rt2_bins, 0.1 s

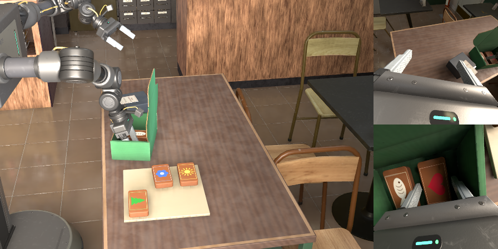R 573 -140 883, 33 -3 -94, -8 -100 0, 73. L 517 336 1117, 81 -27 -51, -37 -93 -9, 110. Base. Camera 742 -1604 1824, 2 86 -50, 100 -2 0

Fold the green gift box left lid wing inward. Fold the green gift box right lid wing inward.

0 128 128 135 128 128 128 85 130 124 128 129 130 124 93 128 128 128
